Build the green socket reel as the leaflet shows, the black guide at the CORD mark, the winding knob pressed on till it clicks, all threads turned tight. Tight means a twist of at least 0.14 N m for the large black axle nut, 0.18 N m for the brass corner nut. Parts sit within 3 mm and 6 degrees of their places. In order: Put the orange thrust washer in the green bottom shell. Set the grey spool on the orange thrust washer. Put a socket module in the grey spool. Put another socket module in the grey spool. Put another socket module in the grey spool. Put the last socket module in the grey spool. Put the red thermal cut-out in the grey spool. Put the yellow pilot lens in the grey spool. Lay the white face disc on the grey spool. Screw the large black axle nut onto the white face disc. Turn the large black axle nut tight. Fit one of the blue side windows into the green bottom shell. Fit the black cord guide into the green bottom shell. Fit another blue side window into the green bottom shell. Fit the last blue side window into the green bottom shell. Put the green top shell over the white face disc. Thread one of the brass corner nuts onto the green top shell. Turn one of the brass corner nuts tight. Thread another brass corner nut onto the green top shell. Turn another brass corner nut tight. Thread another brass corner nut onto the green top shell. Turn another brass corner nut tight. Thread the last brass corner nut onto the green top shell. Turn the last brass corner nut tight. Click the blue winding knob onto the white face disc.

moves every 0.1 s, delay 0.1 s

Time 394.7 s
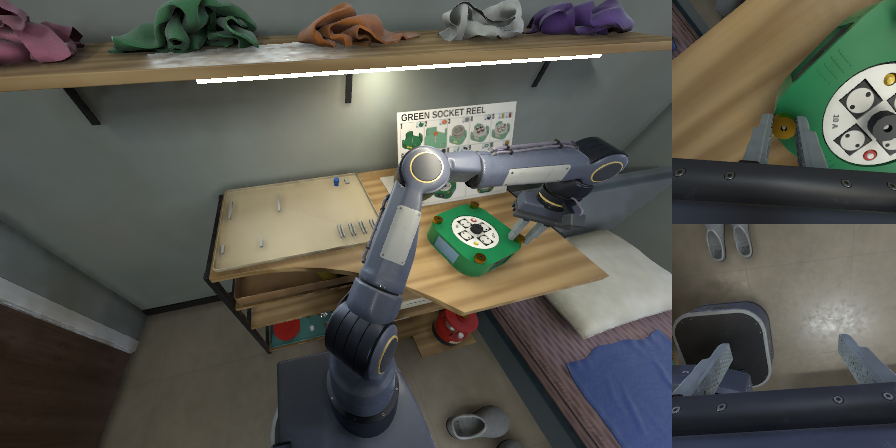C547 R605619161500600500520500402110e531537153 L621616342500600500409500541023e543566344 E578547

hold
L499499500
hold
hold
hold
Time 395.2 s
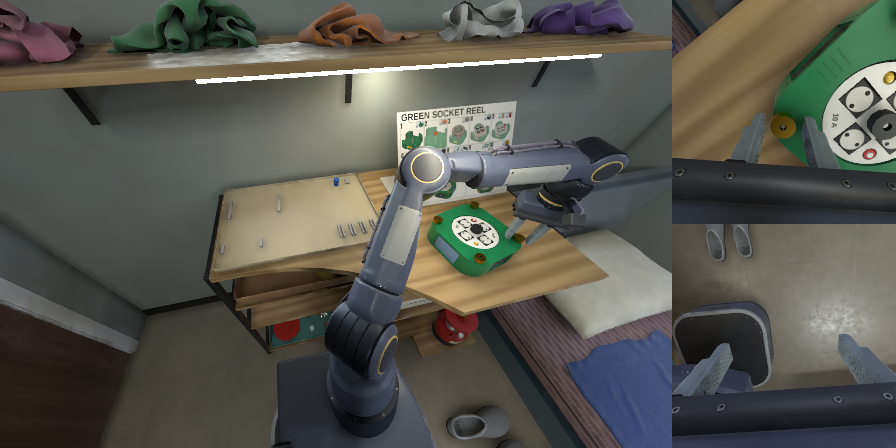C547 R605619161500600500520500402110e531537152 L620616342500600500409500541038e543566344 E578547

L499492499
L497486500500498499495
L484486505500488499500e484492501
L468491510500477500500
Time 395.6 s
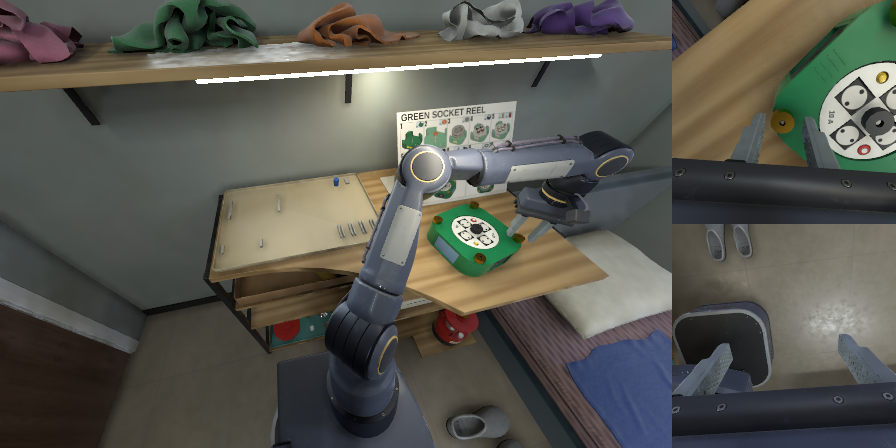C547 R605619161500600500520500402110e531537153 L618612343500600500406501535038e540564343 E578547

L456495513499468500500
L452498514499465499500
L450500515499463499500
L449499515498462500500
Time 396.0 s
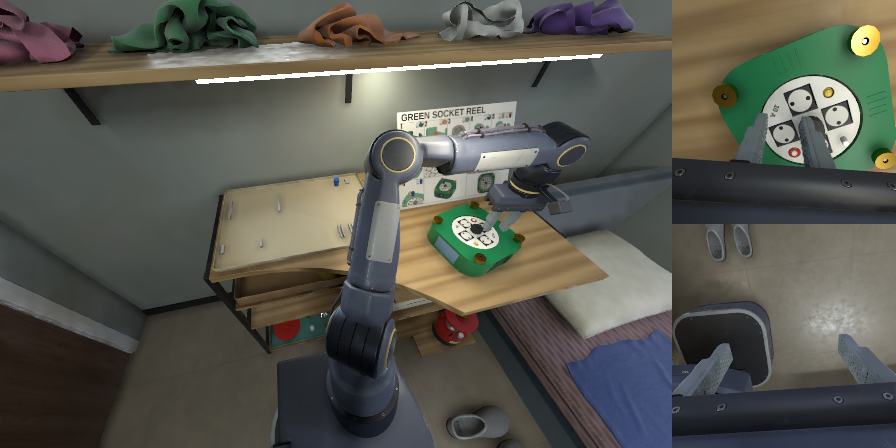C547 R605619161500600500520500402110e531537152 L600611349502600500401502487033e521554339 E578547

L450499515498463500500
L451500515499464500500
L451500515499464500500
L451499515498463500500
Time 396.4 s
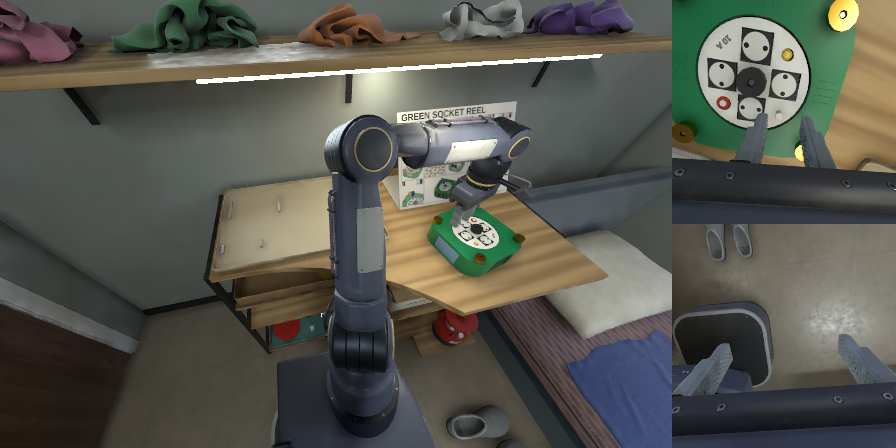C547 R605619161500600500520500402110e531537153 L579611355503600499421502438033e507541323 E578547

L452499517498463499500
L452499519499463499500
L454500521499463500500
L456500523499463500500
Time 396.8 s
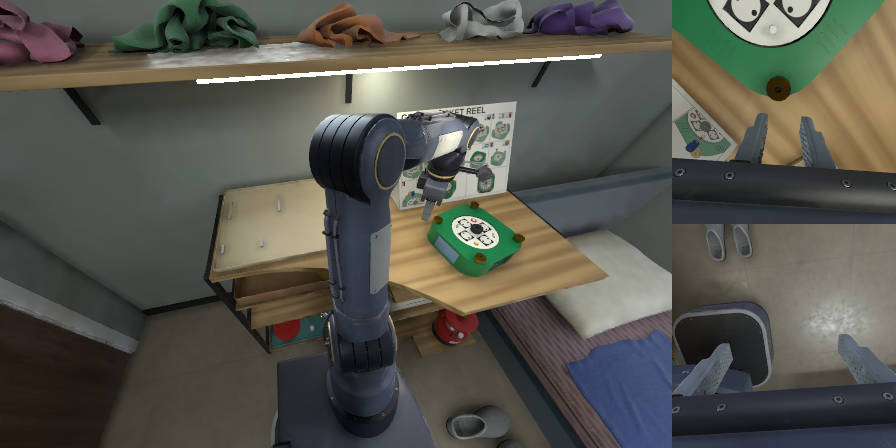C547 R605619161500600500520500402110e531537153 L560611363505600499464501407033e507534306 E578547

L457500526499463500500
L458499529500464499500
L460500532501463499500
L461500533501463500500
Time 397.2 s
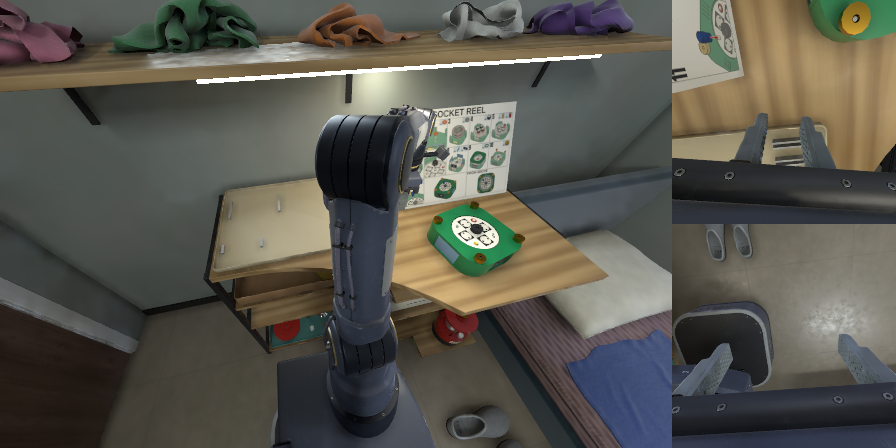C547 R605619161500600500520500402110e531537153 L543611375507600502517500401033e508534305 E578547

L463500535501463500500
L465500537501464500500
L465500538501464499500
L465500539501463499500e486512526
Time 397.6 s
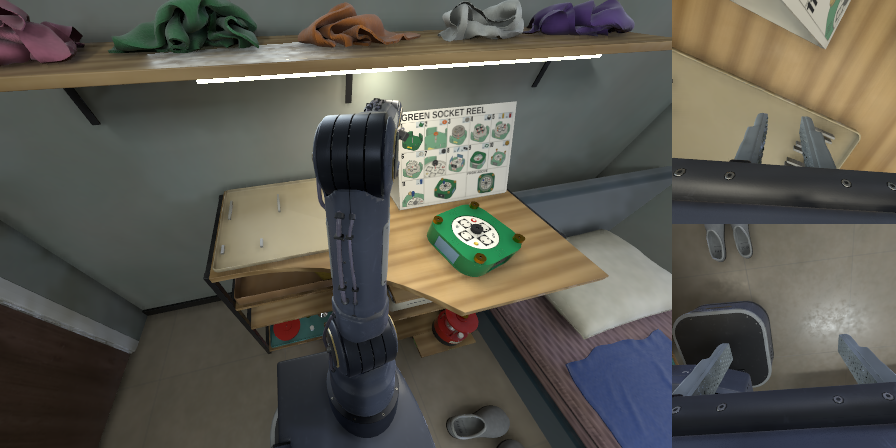C547 R605619161500600500520500402110e531537152 L528611390505600505565501424033e506537313 E578547

L464500540501462499500
L464500539501463500500
L466500538501464500500
L466500538502463499500
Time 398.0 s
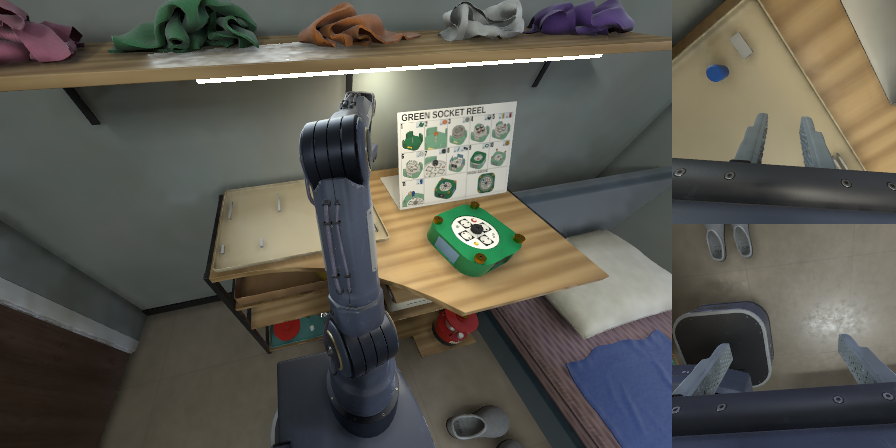C547 R605619161500600500520500402110e531537152 L513611407502600508595501468033e499544325 E578547

L467503537502463499500
L471506532501466500500
L480514522501477500500
L490519511501491500500
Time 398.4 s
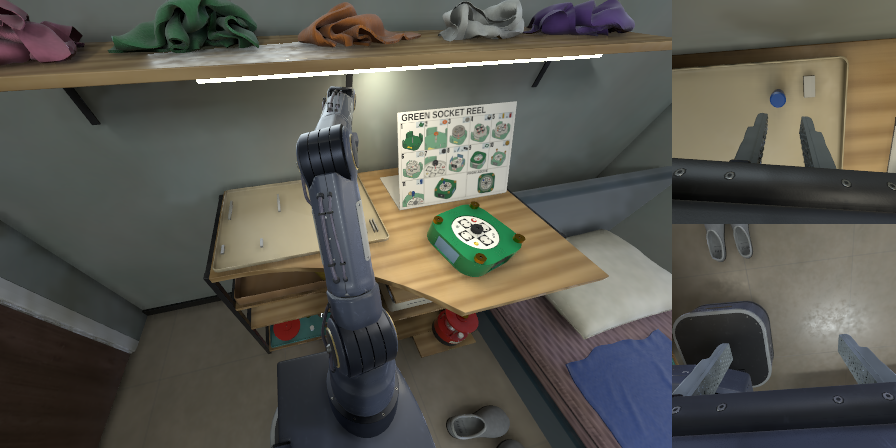C547 R605619161500600500520500402110e531537152 L502615420499600510599500513033e497552336 E578547

L496514503
L499505500
hold
hold
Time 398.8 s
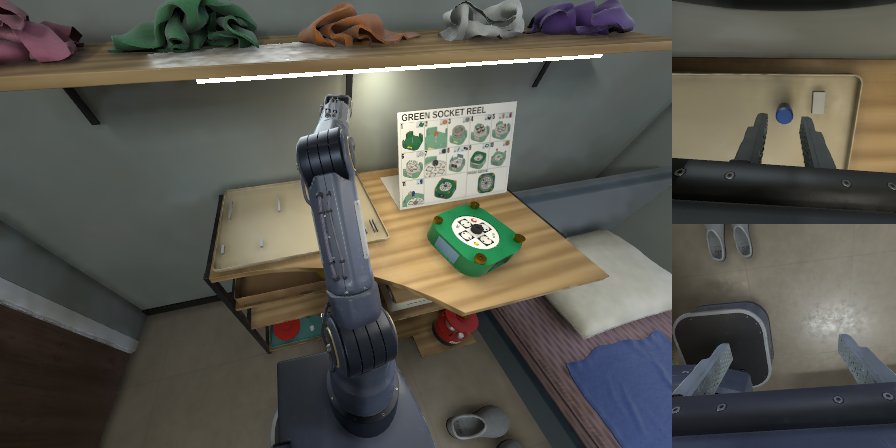C547 R605619161500600500520500402110e531537152 L501618421498599510599500515033e496553337 E578547

hold
hold
L501499499
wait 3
L499508500
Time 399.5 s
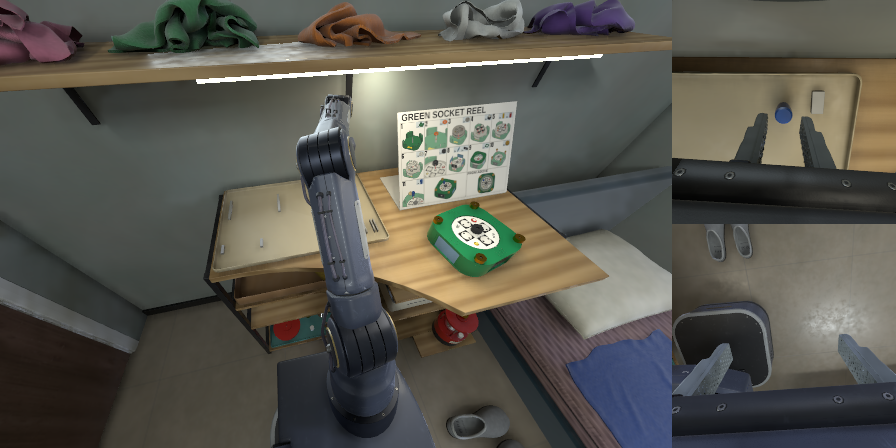C547 R605619161500600500520500402110e531537152 L501618421498599510599500515033e496553337 E578547

L499518500e494504503
L499522500
L500518499
L500510499
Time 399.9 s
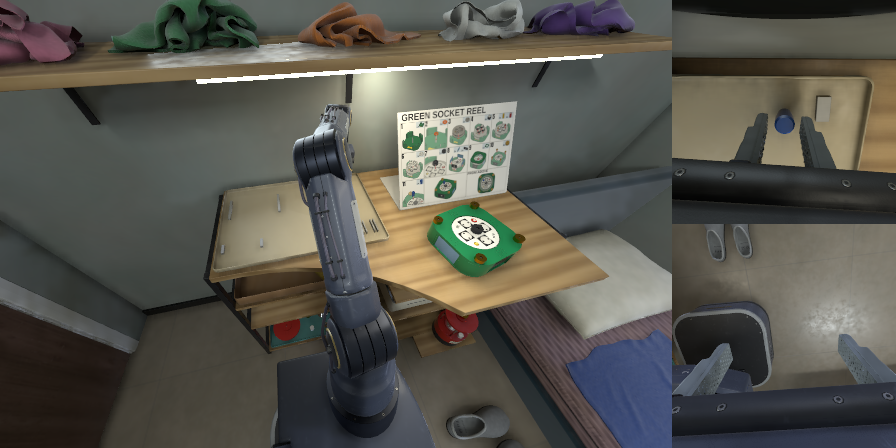C547 R605619161500600500520500402110e531537152 L501626421498599510599500515033e495555338 E578547

hold
hold
L500499499500500500467
hold
hold
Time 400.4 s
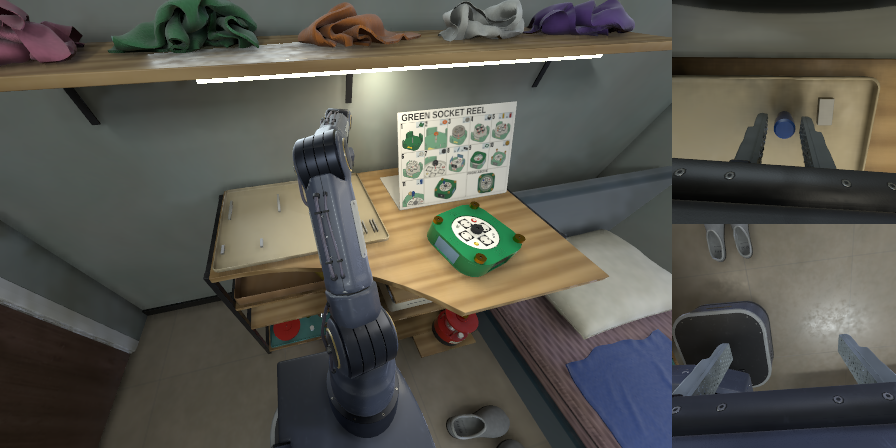C547 R605619161500600500520500402110e531537152 L501627421498599510599500515033e495555338 E578547

hold
hold
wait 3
L500491500
L501483498500501499500
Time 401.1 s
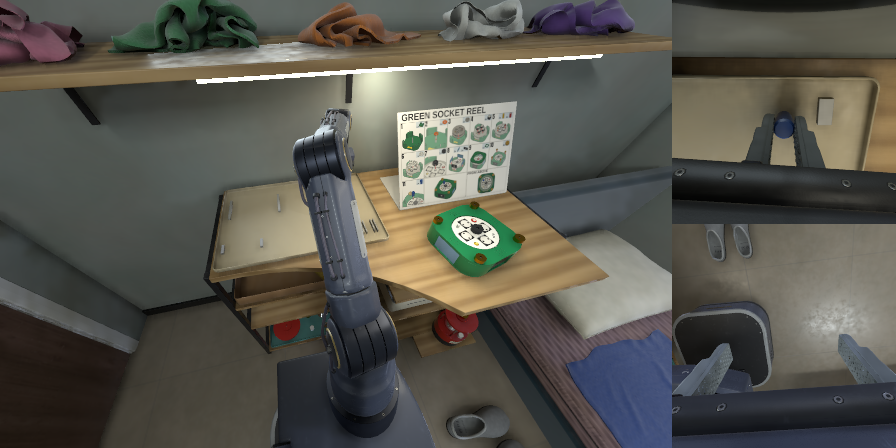C547 R605619161500600500520500402110e531537152 L501627421498599510599500515019e495555338 E578547

L508474491500504499500
L517471482500508500500
L528477472500513501500
L536486464500517500500
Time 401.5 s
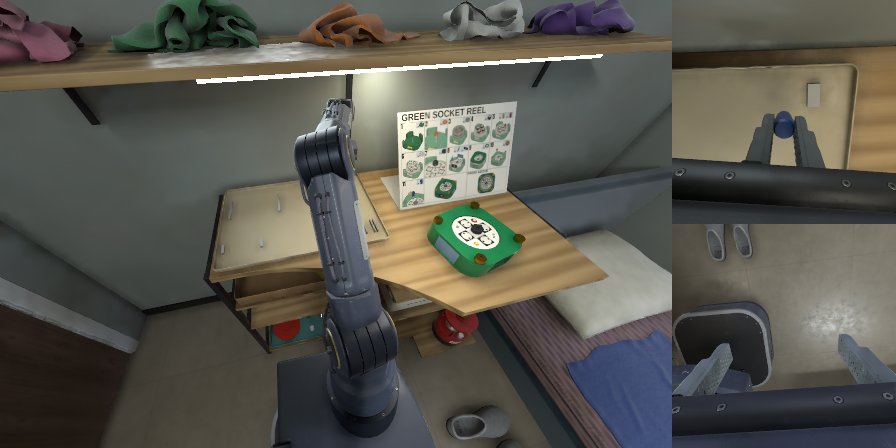C547 R605619161500600500520500402110e531537152 L506617417500599510600500507019e498548332 E578547

L539492460500519500500
L539493460500518500500
L541493460500519500500
L540492462499518499500
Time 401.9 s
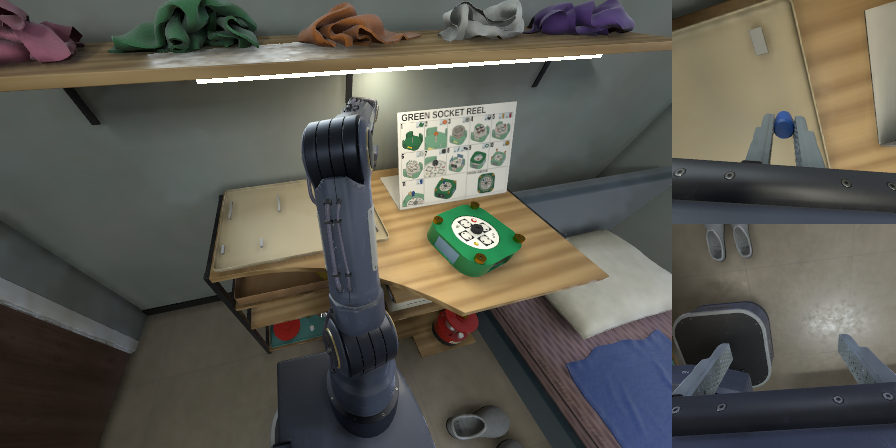C547 R605619161500600500520500402110e531537152 L522614400502599511598500481019e503539318 E578547

L542492462499519499500
L541493464500519500500
L543493465500519500500
L543493466500518500500
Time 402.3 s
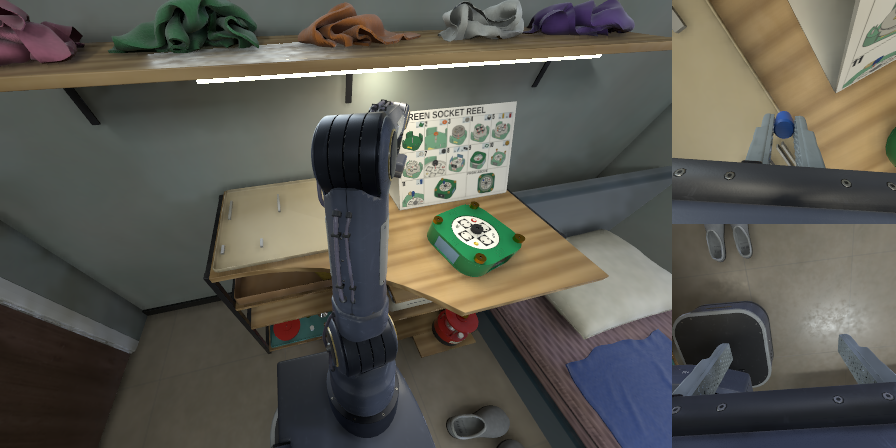C547 R605619161500600500520500402110e531537153 L539611385505599510589500455019e507535309 E578547

L545493466499519500500
L546493467499519500500
L545493470500518499500
L546493470500518499500
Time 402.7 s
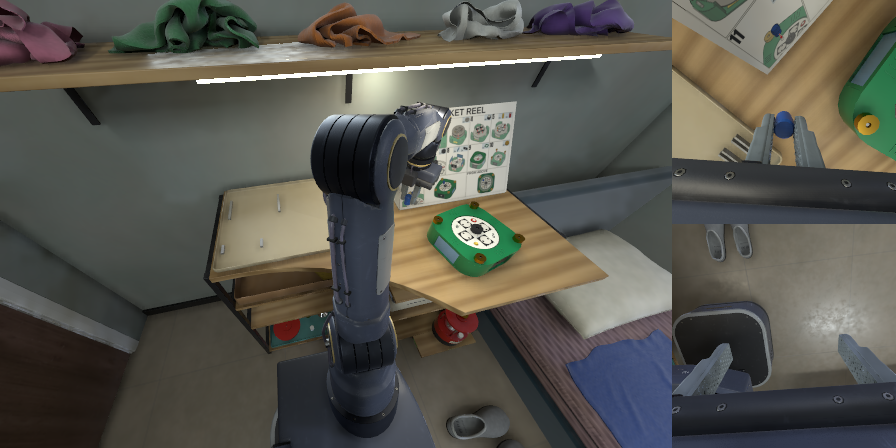C547 R605619161500600500520500402110e531537153 L558608372507599508574500432019e507535307 E578547

L548492470500519500500
L547493471500518500500
L543494473500517499500e501514533
L536496477500515499500e503515533
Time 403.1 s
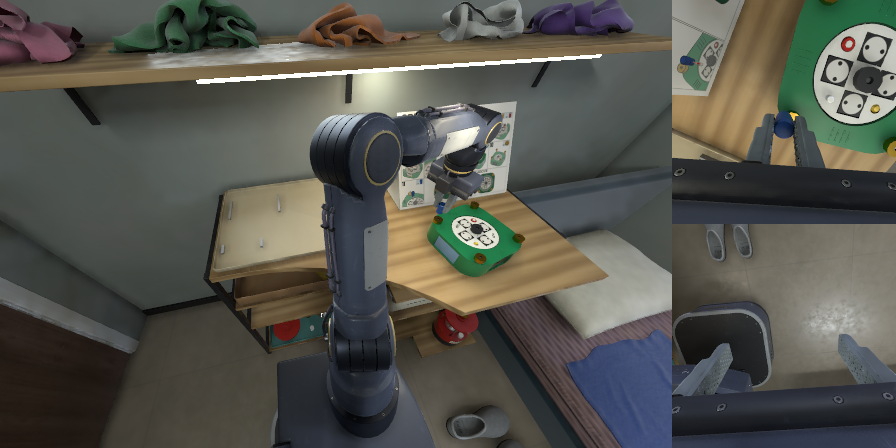C547 R605619161500600500520500402110e531537153 L578606359508599506553500415019e507539318 E578547

L520503487
L508510494499503500500
L500509499
hold
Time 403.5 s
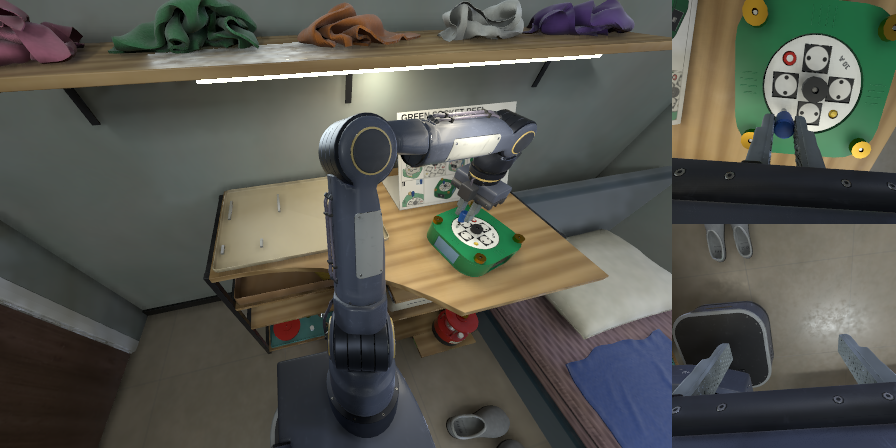C547 R605620161500600500520500402110e531537153 L586608355509599504544500410019e508542324 E578547

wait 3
L499499500
hold
L498499500
hold
hold
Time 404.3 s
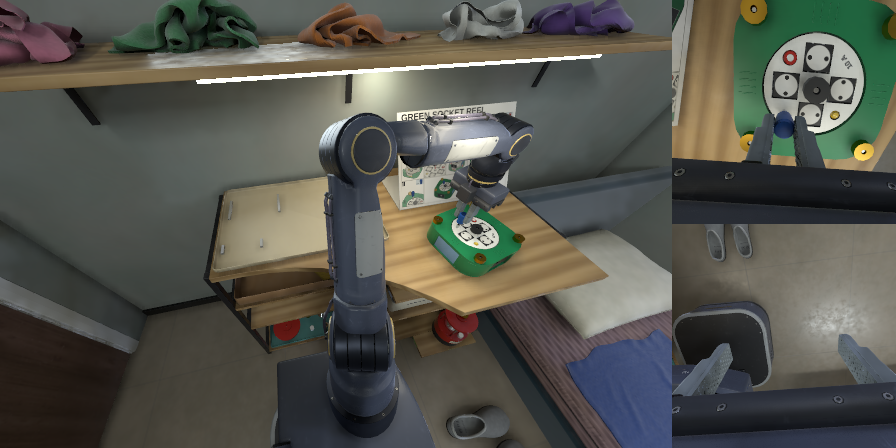C547 R605620161500600500520500402110e531537153 L585608355509599504544500410019e507542323 E578547

hold
L500503500501500499500
L501507499
L500508499
L499507499
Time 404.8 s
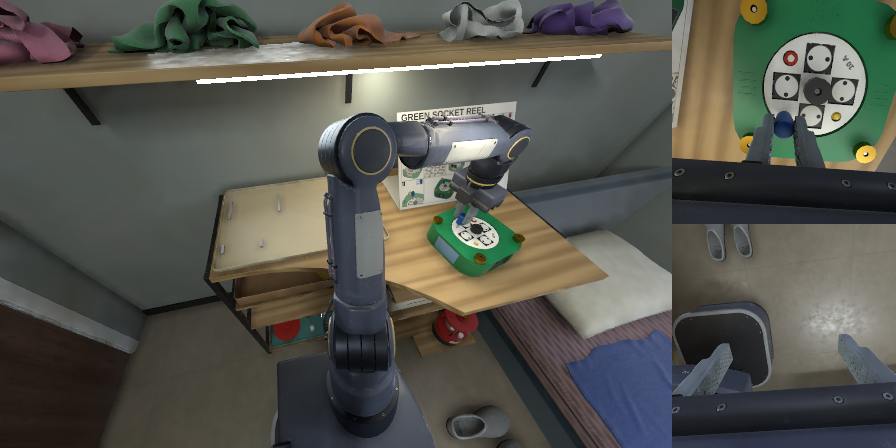C547 R605620161500600500520500402110e531537153 L586610355510599505544500410019e507542323 E578547

L499505500
L499505500
L499506500
L499506500
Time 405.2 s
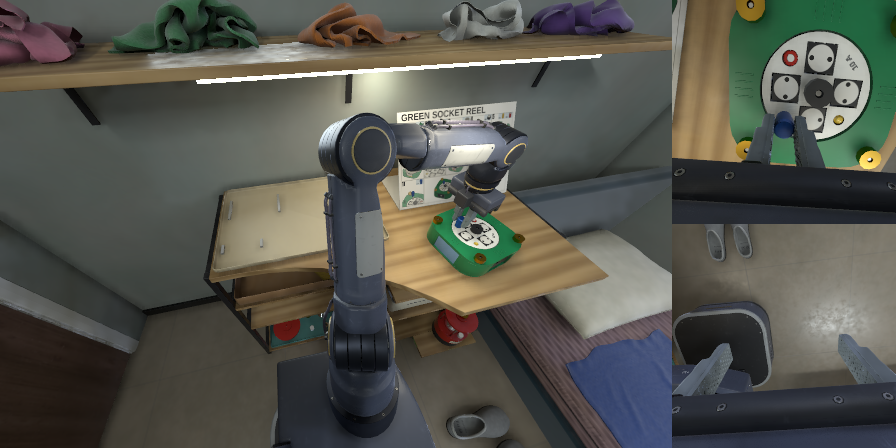C547 R605620161500600500520500402110e531537153 L586613354510599505544500410019e508542324 E578547

L499504500
hold
hold
L500504499
L500506499
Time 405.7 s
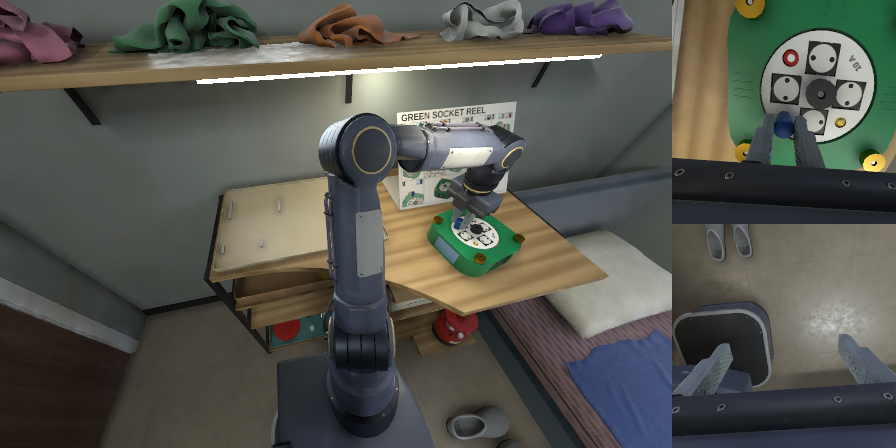C547 R605620161500600500520500402110e531537153 L586614355510599505544500410019e508542324 E578547

L500509500
L500510500
L500510500
hold
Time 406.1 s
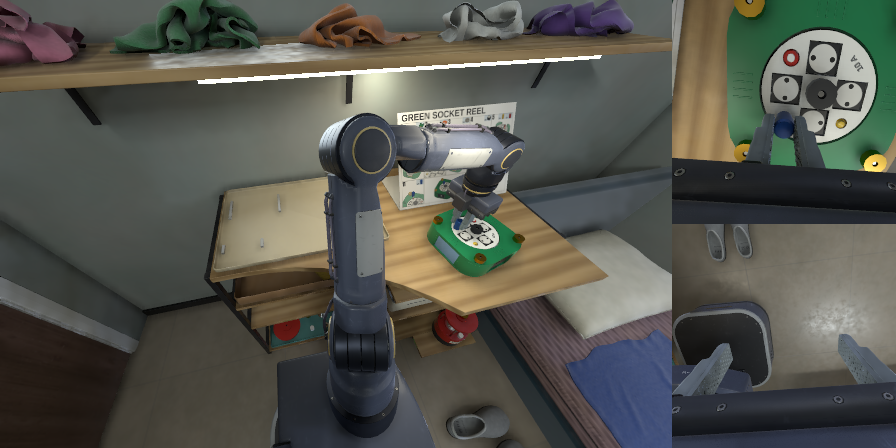C547 R605620161500600500520500402110e532537153 L586614355510599506544500410019e508542325 E578547

hold
L500506500
L500502500
L500498500
L500496500
L500496500
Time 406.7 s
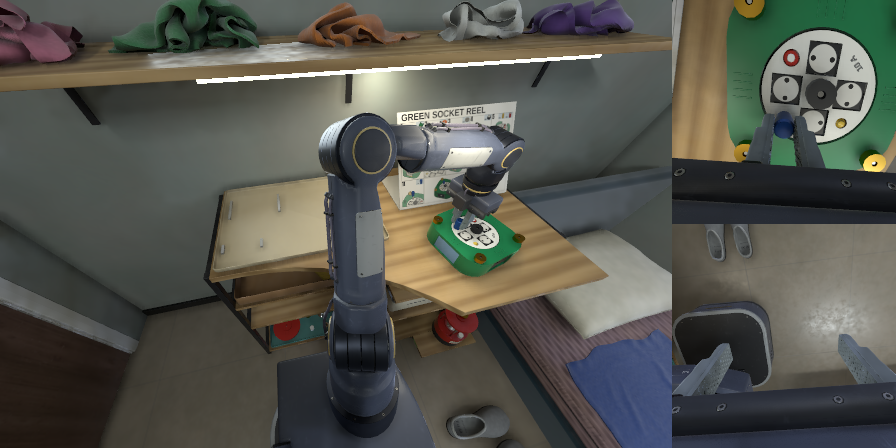C547 R605619161500600500520500402110e531537153 L586614355510599505544500410019e508542324 E578547

hold
hold
L500499499
L500501499500500499513
L499501499
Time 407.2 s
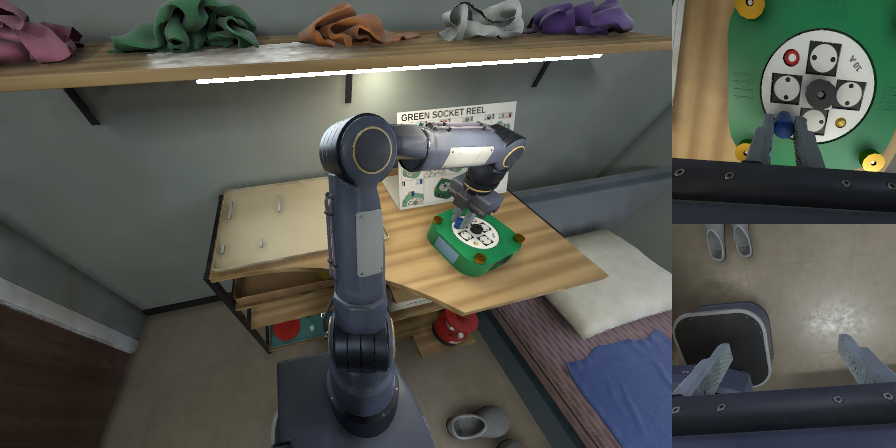C547 R605619161500600500520500402110e531537152 L586614354510599505544500410019e508542324 E578547

L499501500500500500500
L499500500
hold
hold
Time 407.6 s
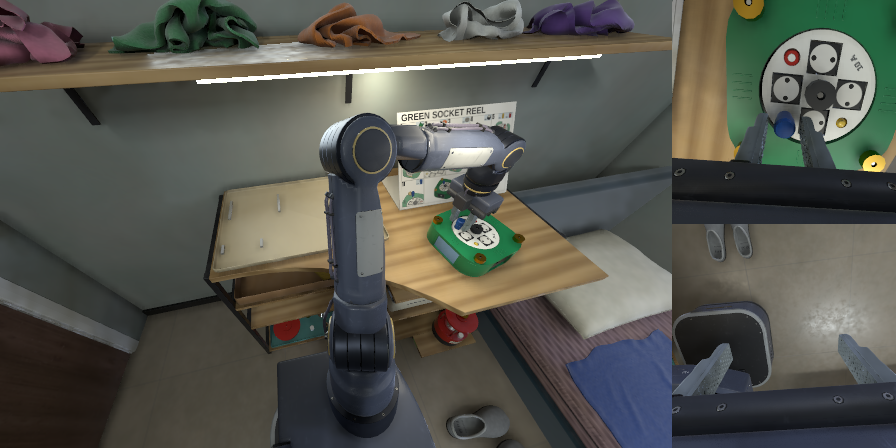C547 R605619161500600500520500402110e531537153 L586614354510599505544500410032e508542324 E578547

L499486500
L497473498500500500540
L490468490500500500540
L482469482500500500540
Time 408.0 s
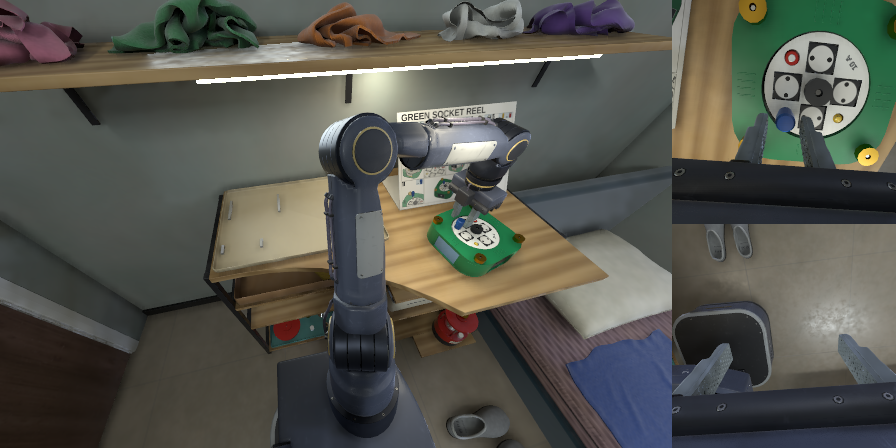C547 R605619161500600500520500402110e531537152 L585607354510599505544500410034e507539319 E578547

L476466477500500500540
L475467476500500500540
L479472480500500500540
L485480486e501495465
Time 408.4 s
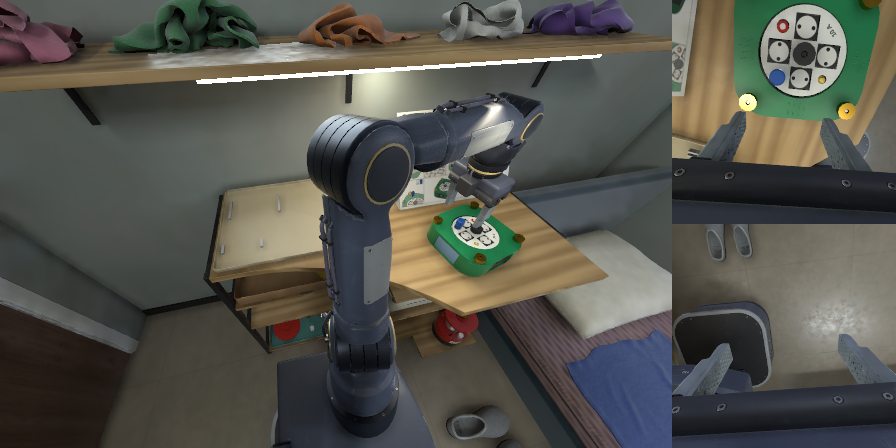C547 R605620161500600500520500402110e531537153 L576594345510599505544500410091e507532294 E578547

L492489493
hold
L499499500
hold
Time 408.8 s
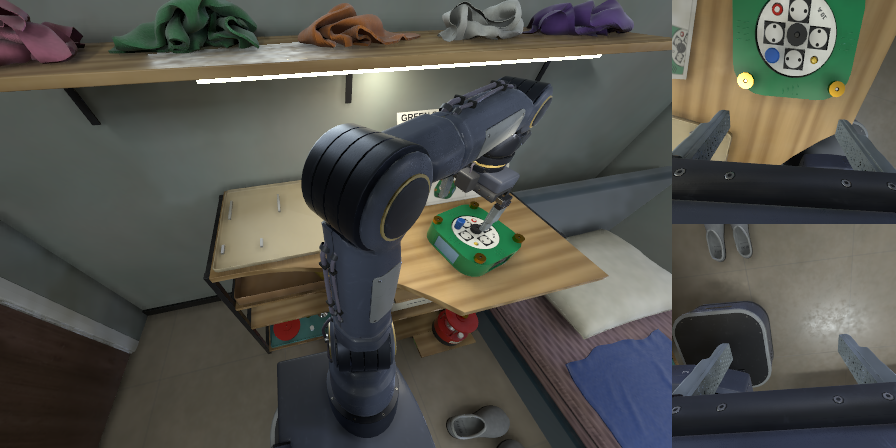C547 R605619161500600500520500402110e531537153 L573590342510599505544500410110e507531290 E578547

hold
L499500500
hold
hold
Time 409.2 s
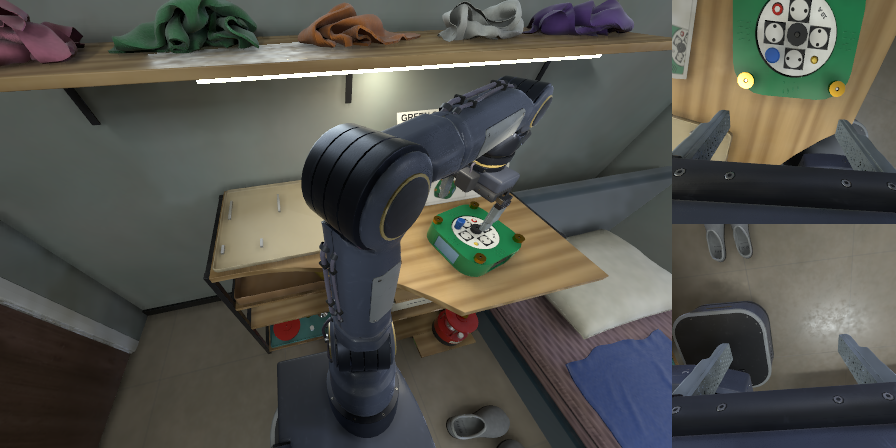C547 R605619161500600500520500402110e531537153 L573590342510599505544500410110e507531290 E578547

hold
hold
hold
